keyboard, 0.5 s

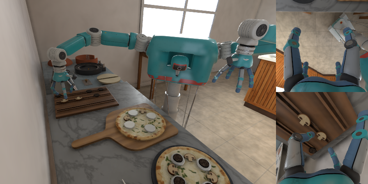R -400 426 777, 1 100 0, -87 1 -49, 55, tips 0 -34 123, 96 0 108, 0 34 123, -96 0 109. L 421 237 598, 0 100 0, -97 0 23, 126, tips 0 73 123, 73 0 123, 0 -73 123, -73 0 123. Base. Camera 1375, 3 46 89, 100 -6 0

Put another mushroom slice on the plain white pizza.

R> a8 f7 w3 q2
